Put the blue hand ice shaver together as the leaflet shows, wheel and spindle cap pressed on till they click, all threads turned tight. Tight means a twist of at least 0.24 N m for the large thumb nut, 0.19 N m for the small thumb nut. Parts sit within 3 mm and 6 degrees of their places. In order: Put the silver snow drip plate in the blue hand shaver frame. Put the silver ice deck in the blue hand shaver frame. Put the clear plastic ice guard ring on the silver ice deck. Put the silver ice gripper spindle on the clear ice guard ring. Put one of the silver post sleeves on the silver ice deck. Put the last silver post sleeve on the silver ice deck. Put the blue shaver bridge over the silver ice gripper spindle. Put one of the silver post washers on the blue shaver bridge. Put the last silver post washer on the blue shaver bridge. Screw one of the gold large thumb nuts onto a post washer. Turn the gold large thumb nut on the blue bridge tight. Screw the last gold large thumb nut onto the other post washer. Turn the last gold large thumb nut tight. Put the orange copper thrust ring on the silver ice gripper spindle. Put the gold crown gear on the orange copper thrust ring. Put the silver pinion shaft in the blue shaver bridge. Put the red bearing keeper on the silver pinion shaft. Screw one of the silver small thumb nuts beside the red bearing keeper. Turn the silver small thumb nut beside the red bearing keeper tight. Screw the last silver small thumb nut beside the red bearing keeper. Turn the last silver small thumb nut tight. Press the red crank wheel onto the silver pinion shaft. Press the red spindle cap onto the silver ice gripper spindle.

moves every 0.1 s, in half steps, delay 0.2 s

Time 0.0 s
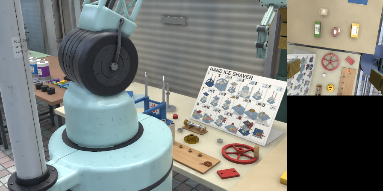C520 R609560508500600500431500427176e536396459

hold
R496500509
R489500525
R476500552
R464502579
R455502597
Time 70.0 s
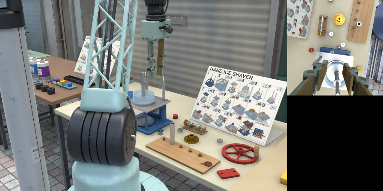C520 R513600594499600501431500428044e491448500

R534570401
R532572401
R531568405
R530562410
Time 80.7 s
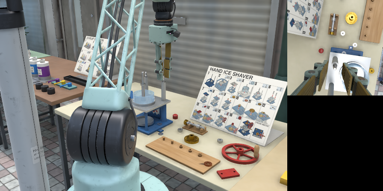C520 R522601611500600501431501428040e497457512

R500474500
hold
R500498500
hold
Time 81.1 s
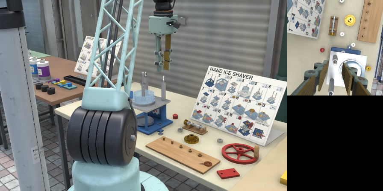C520 R522595611500600500431500428040e496455510

hold
B501500500
B508500500
B520500500
B534500500
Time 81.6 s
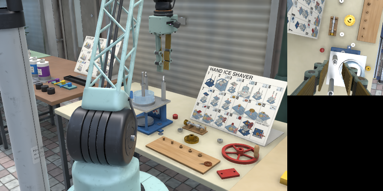C520 R522595611500600500431500428040e496455510

B546500501
B554499501
B558499501
B556500500
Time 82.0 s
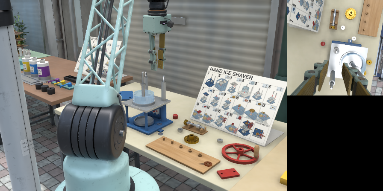C520 R510595622499600500431500428040e483455523

B550500500
B540500500
R502500500 B527500501
B512500501
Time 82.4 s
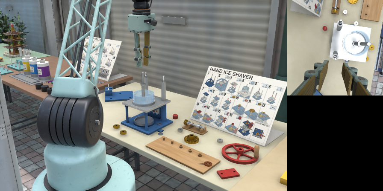C520 R495595636500600500431500427040e470455535

hold
hold
hold
hold
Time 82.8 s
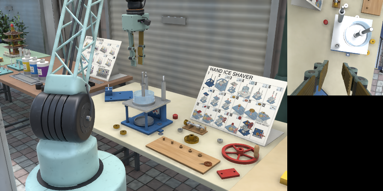C520 R490595641500600500431500427040e465455540

hold
R498486502500500500540
R497474507500500500540
R490476519500504500540
